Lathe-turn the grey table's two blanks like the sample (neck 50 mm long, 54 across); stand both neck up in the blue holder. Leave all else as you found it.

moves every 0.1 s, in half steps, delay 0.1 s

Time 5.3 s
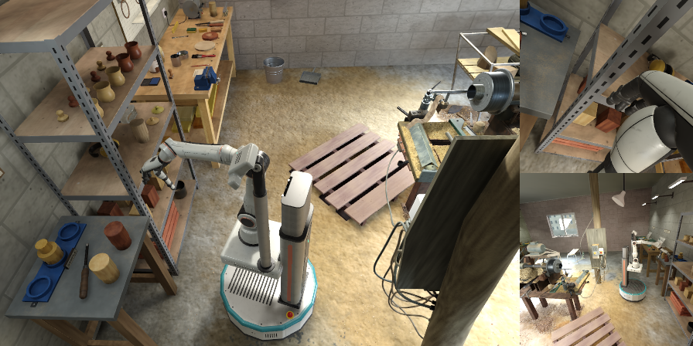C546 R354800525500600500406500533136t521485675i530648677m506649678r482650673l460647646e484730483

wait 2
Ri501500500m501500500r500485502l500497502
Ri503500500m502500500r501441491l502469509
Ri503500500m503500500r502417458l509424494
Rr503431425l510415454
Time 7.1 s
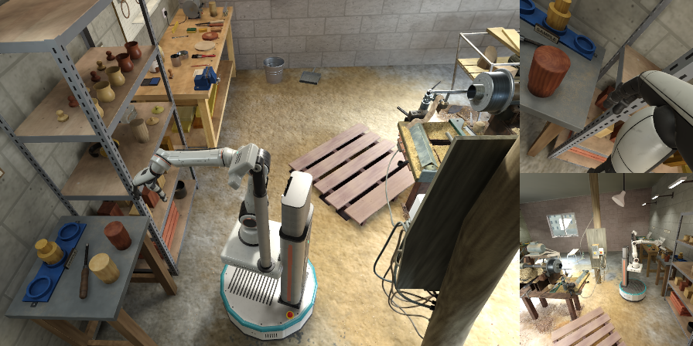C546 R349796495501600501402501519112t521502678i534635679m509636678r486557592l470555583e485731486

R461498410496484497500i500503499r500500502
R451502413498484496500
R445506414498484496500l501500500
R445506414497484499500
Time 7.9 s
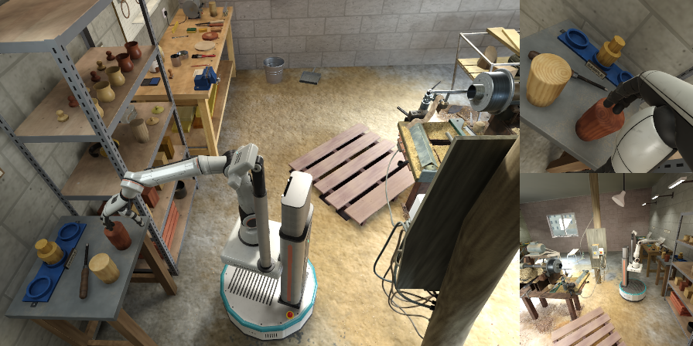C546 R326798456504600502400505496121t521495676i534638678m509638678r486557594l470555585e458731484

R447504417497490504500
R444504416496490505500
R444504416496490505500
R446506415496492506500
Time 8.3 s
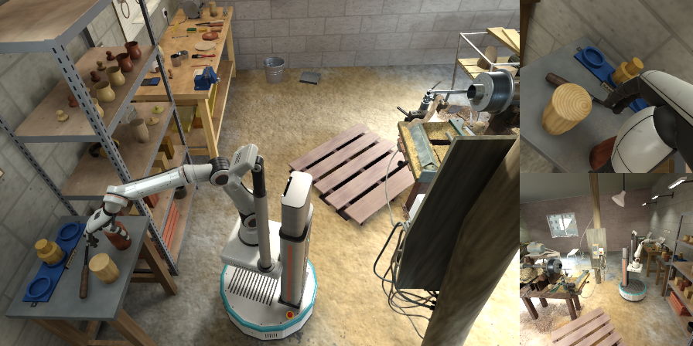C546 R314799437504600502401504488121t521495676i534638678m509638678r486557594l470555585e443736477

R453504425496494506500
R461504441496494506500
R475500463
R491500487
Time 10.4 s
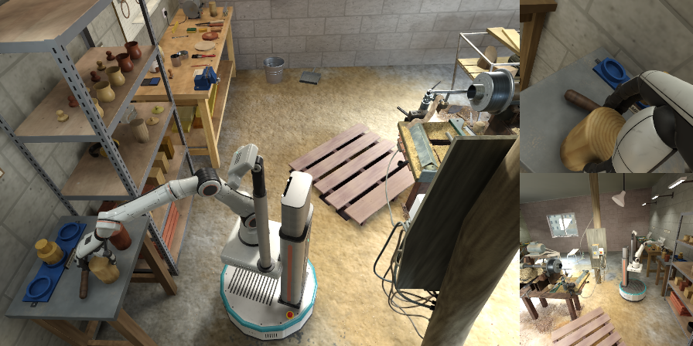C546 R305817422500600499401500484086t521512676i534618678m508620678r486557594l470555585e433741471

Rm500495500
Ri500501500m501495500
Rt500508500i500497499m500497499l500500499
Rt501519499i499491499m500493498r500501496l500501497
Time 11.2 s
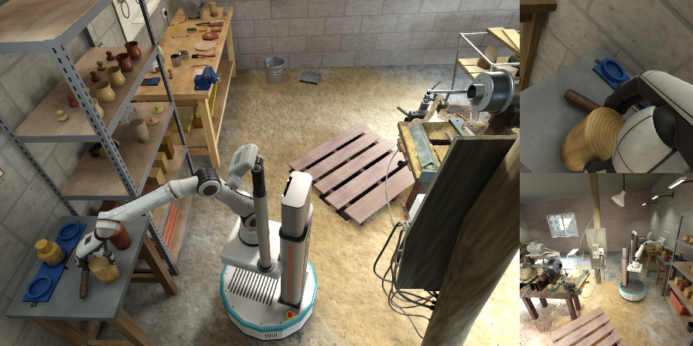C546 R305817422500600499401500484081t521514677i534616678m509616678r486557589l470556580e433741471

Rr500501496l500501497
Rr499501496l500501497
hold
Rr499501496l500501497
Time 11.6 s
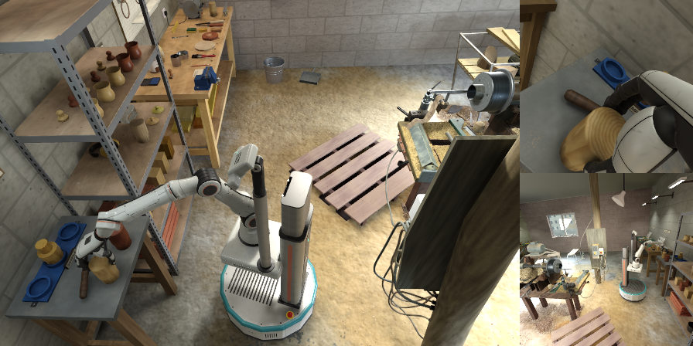C546 R305817422500600500401500484080t521514676i534616678m509616678r486558583l470558576e433741471

R504496503
R505494502l500501497
Rr500502498
hold
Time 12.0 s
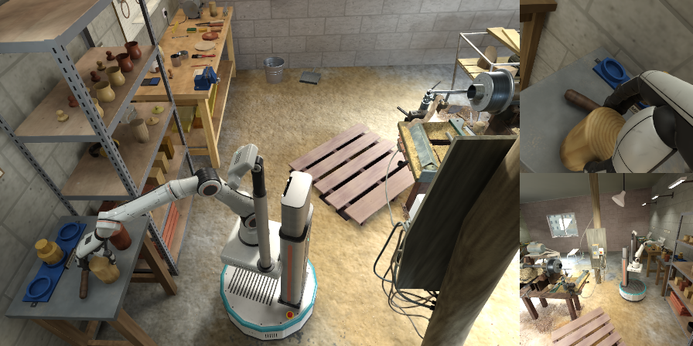C546 R305817423500600499401500484080t521514676i534616678m509616678r486560580l469559572e434741471

hold
R503492501
R503484501e500490500
R503472501e500478500
R504460503e498468501
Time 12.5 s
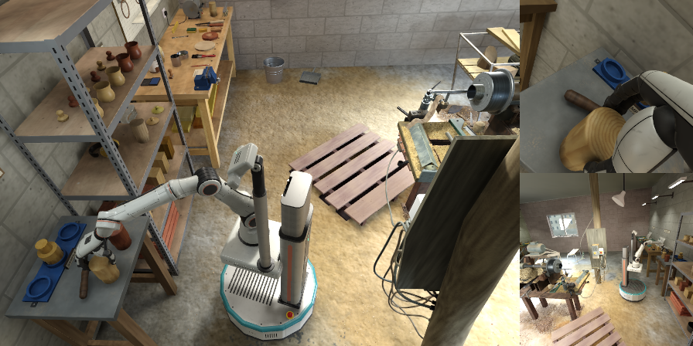C546 R305815422500600499401500484080t521514676i534616678m509616678r486560579l469559572e434740471

R504450503e498462501
R501442502e497460499
R501444502e497460499
R503450501e497460499
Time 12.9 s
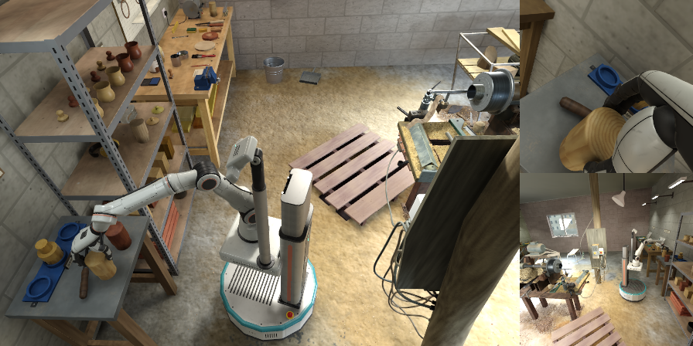C546 R305804423500600499401500484080t521514676i534616678m509616678r486560579l469559572e434730471

R503454501e497460499
R503454501e499460498
R504456503e499460498
R504456503e500460500
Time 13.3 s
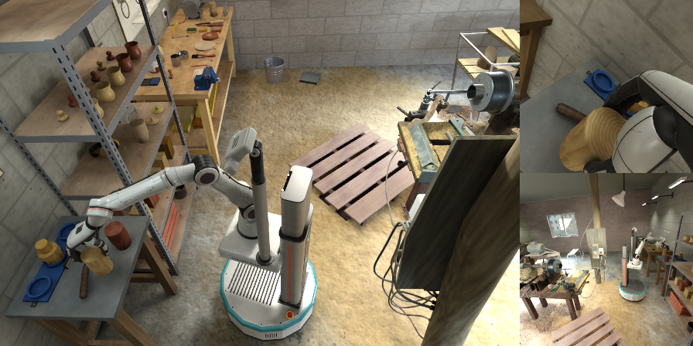C546 R305796423500600499401500484080t521514676i534616678m509616678r486560579l469559572e434723471

R503452501e499460498
R503454501e497460499
R503454501e497460499
R504454503e497460499
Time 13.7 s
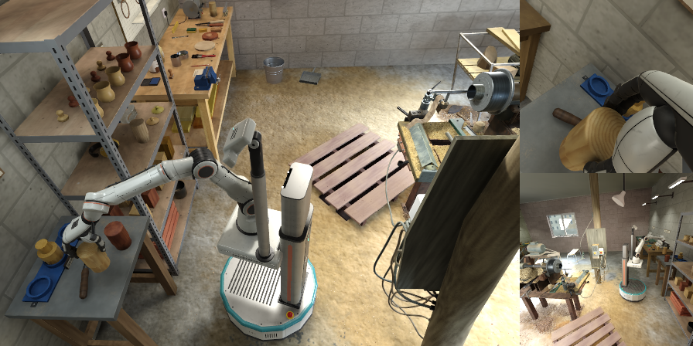C546 R305787423500600500401500484080t521514676i534616678m509616678r486560579l469559572e434714471

R504454503e500460500
R504456500e499460498
R503454501e497460499
R503454501e497460499
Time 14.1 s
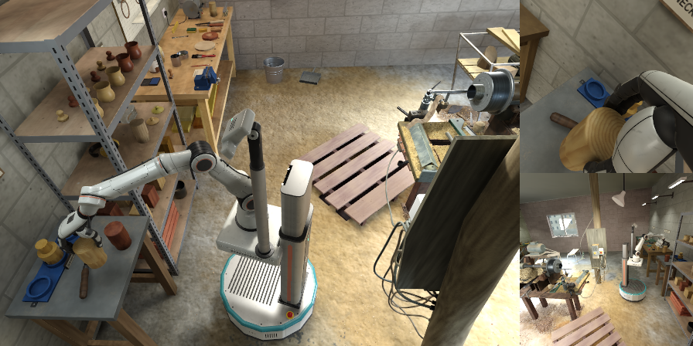C546 R305777423500600499401500484080t521514676i534616678m509616678r486560579l469559572e434703471

R504454503e497460499
R504454503e499460498
R503456501e497460499
R503464501e497460499
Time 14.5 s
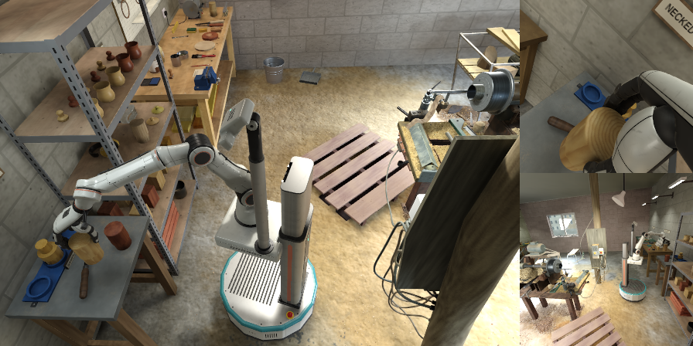C546 R305768423500600499401500484080t521514676i534616678m509616678r486560579l469559572e434694471

R504478500e497474499
hold
R504494503
hold
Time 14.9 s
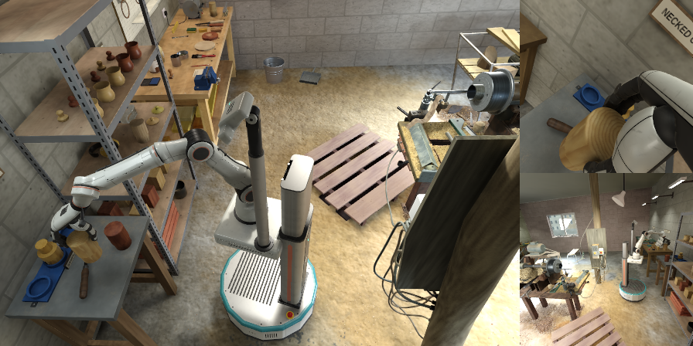C546 R305766423500600500401500484080t521514676i534616678m509616678r486560579l469559572e434691471

hold
R503492501
R505492506
R516492528501500497500
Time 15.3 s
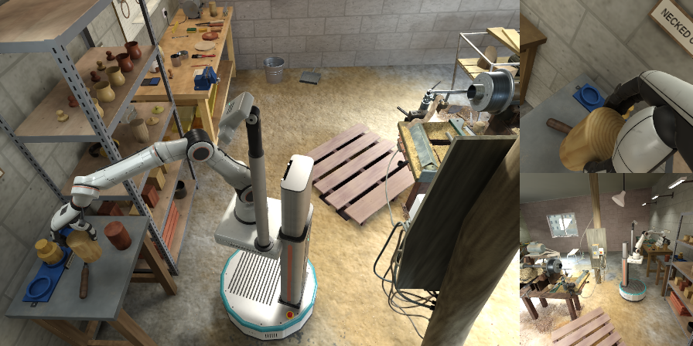C546 R305766423500600500401500484080t521514677i534616678m509616678r486560579l469559572e434690472

R530488554
R541484580501502497500
R551484595502504495500
R553486599502504495500
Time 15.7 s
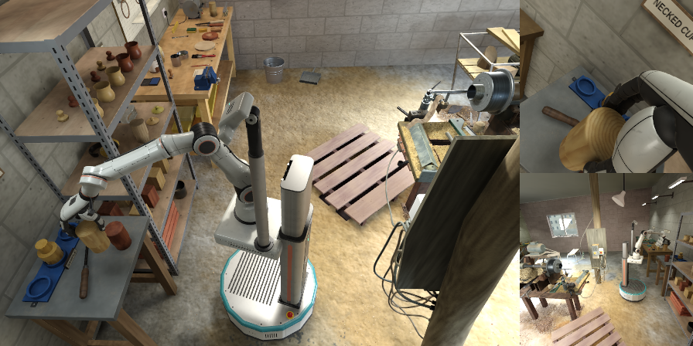C546 R313765439502600500401502485080t521514677i534616678m509616678r486560579l469559572e443685478

R551486600502504495500
R551484600502504495500
R553484599501506497500
R553486599501508497500
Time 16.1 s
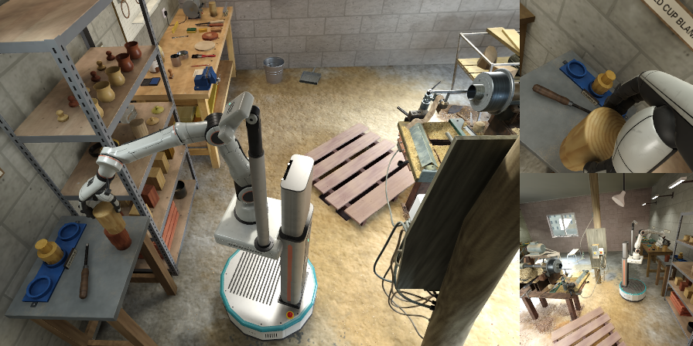C546 R324762460504600500401504489080t521514677i534616678m509616678r486560579l469559572e456681484

R553486599501508497500
R551486600501508497500
R553486599502510499500
R553486599503512501500
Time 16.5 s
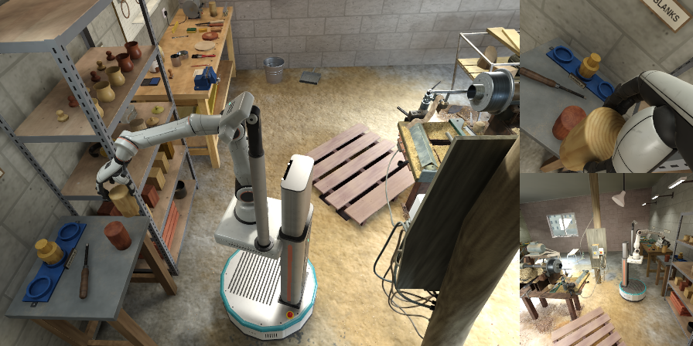C546 R335761481504600499400504496080t521514677i534616678m509616678r486560579l469559572e468680487

R553486601503512501500
R553486601503512501500t503531496r500501500
R553486599503514501500
R553486599503516501500
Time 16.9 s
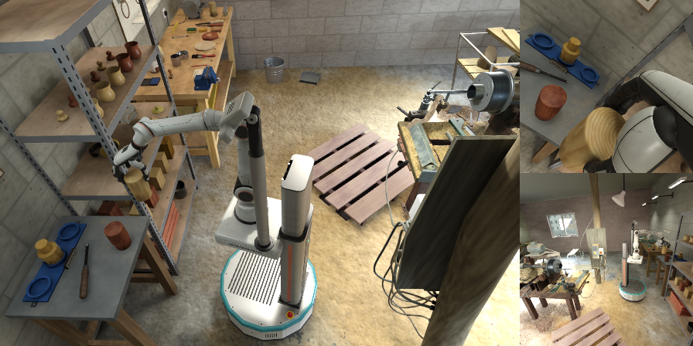C546 R346759503501600499400501505080t522514677i534616678m509615678r486561580l469559572e480680486

R549486596503514501500
R541488580503512501500
R533490560503510501500
R518494531
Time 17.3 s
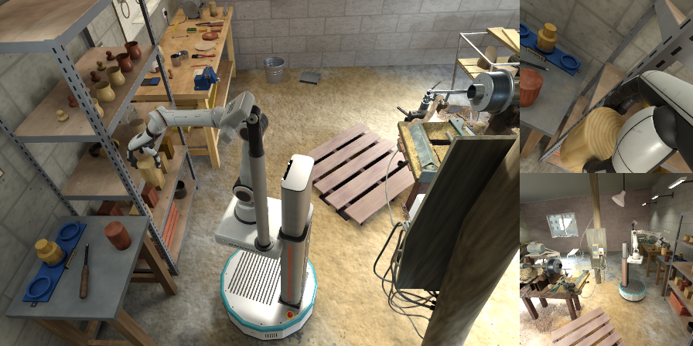C546 R354757519499600500401499514080t522514677i534616678m509615678r486561580l469559572e484680483

R505494511504502498500
hold
hold
hold
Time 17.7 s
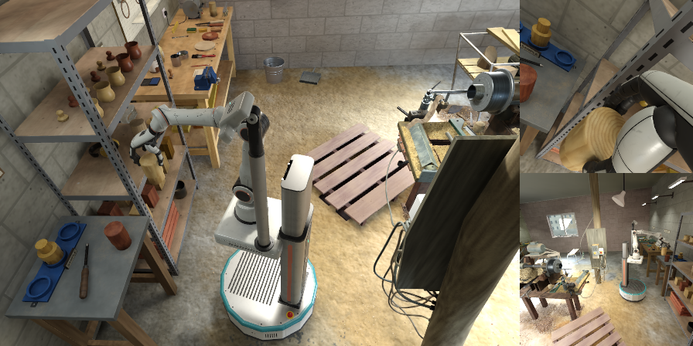C546 R356757522500600501401499516080t523514677i534616678m509615678r486561580l469559572e485681482

hold
R500496500
hold
Rt501531496i498485499
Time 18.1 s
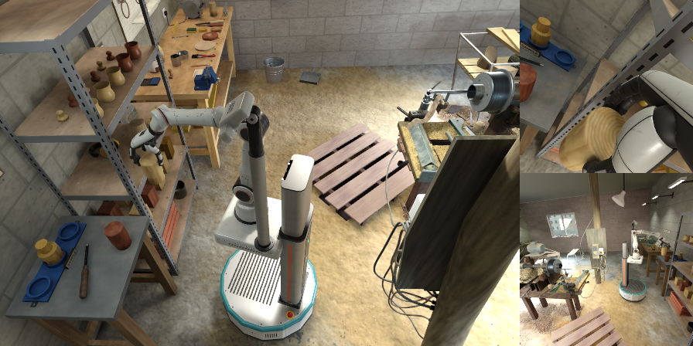C546 R356757522500600501401500516080t523514677i534616678m509615678r486561580l469559572e485681482

hold
hold
hold
B500500504
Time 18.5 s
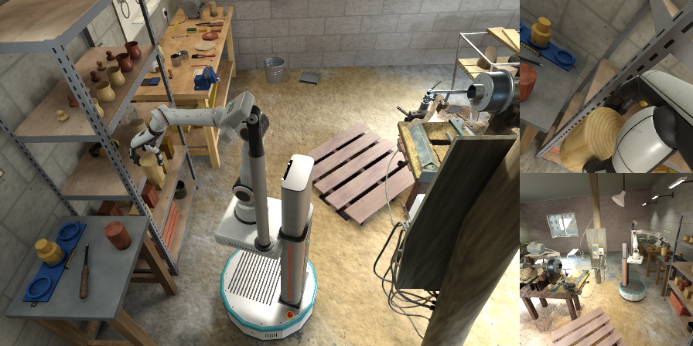C546 R356757522500600501401500516080t522514677i534616678m509615678r486561580l469559572e485681482

B501499511
R502496499 B502498519
B503498525
B503498531
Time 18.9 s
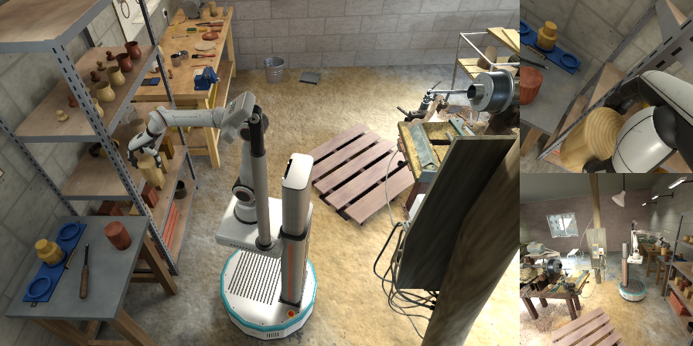C546 R354757517500600501401500512080t522514677i534616678m509615678r486561580l469559572e485681483

Rt500531496 B503497538
B504497545
B505496551
B506496557
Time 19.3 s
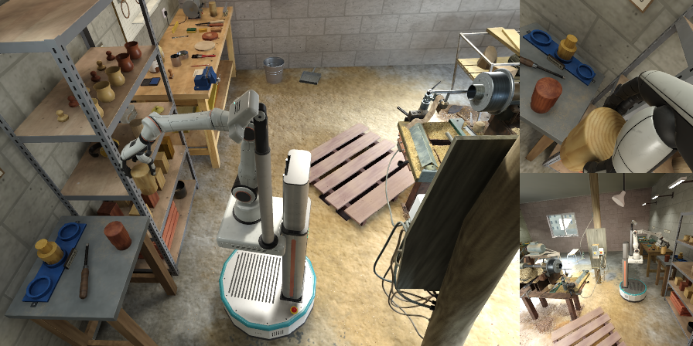C546 R349757499500600501400500497080t521514677i534616678m509616678r486561580l469559572e483681485

B506496561
B506495566
B507495570
B507495573
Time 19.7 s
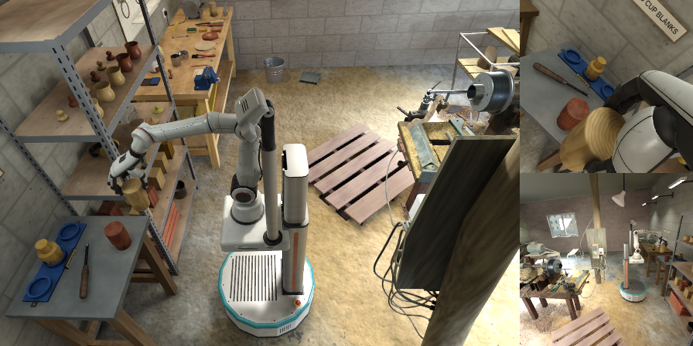C546 R346757477499600501402500480080t521514677i534616678m509616678r486561580l469559572e481681486

B508495578
B508494579
B508494581
R501496502498500501500 B508494583
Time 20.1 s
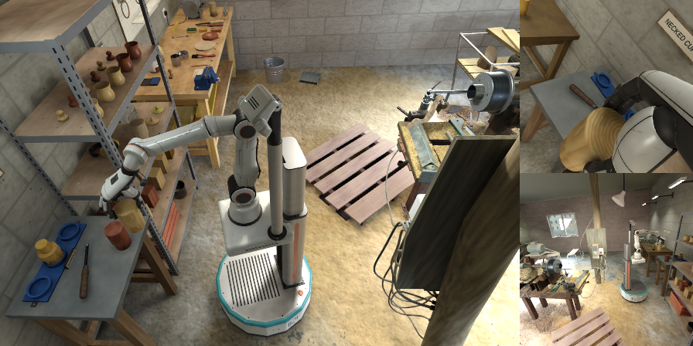C546 R348757447499600501410500457080t521514677i534616678m509616678r486561580l469559572e478681488

B508494584
B508494584
B508494582
B508494581
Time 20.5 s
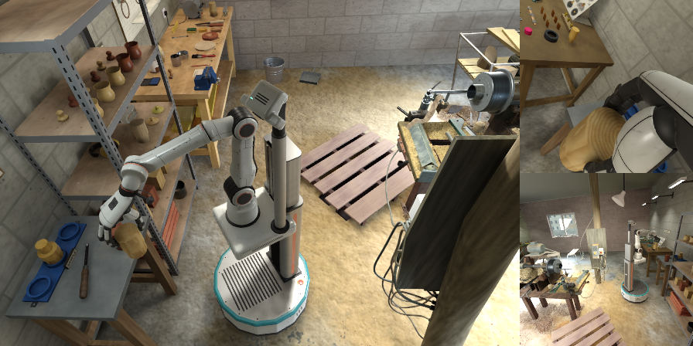C546 R361757413499600500425499433080t521514677i534616678m509616678r486561580l469559572e473681489

B508495580
B507495577
B507495574
B507495571
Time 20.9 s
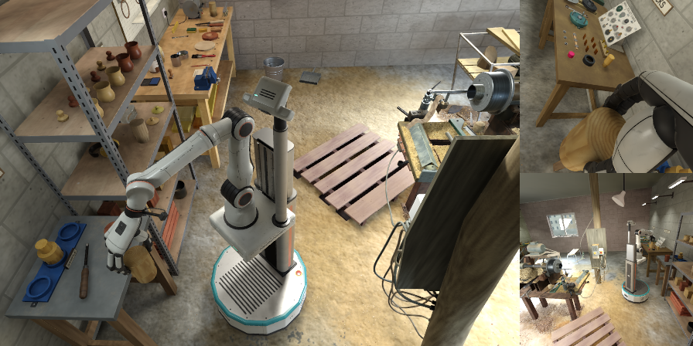C546 R378757389499600500443499418080t521514677i534616678m509616678r486561580l469559572e470681488

B506495566
B506495561
B505496554
B505497550
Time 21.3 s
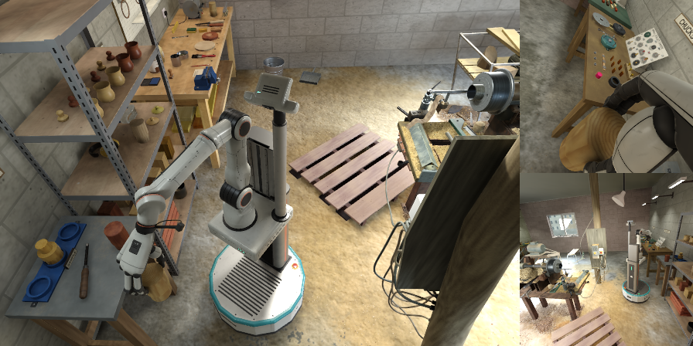C546 R394757374499600500458499409080t521514677i534616678m509616678r486561580l469559572e468681488

B504497544
B504497538
B503497530
B502498524
